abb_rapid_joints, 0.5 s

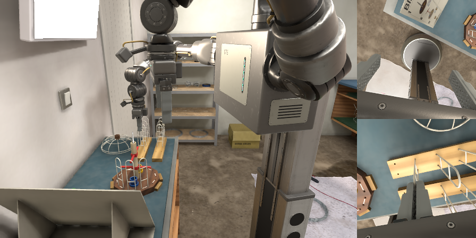R joints 97 62 -124 106 -62 -4 -35, 438 -457 993, 0 0 -100, -23 -97 0, 3. L joints 136 25 -108 132 -63 32 -163, 380 160 1285, 0 0 -100, 0 -100 0, 110. Torso joints 896. Base. Camera 441 682 1451, -17 -92 -34, -98 19 -1
T_ROB_R: MoveAbsJ [97.2,61.7,-124.3,105.9,-61.9,-4.2,-34.6], vmax, fine, tool0;
T_ROB_R: g_MoveTo 2.6;
T_ROB_L: MoveAbsJ [136.1,25.3,-108.5,131.5,-63.3,32.3,-162.7], vmax, fine, tool0;
T_ROB_L: g_MoveTo 110.0;
Set_torso [896.2];
Set_base [0.0,0.0,0.0];

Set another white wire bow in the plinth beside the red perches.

T_ROB_R: MoveAbsJ [102.8,61.9,-121.4,109.4,-69.0,-1.0,-25.7], vmax, fine, tool0;
T_ROB_R: g_MoveTo 0.0;
T_ROB_L: MoveAbsJ [136.1,25.4,-108.5,131.6,-63.4,32.3,-162.8], vmax, fine, tool0;
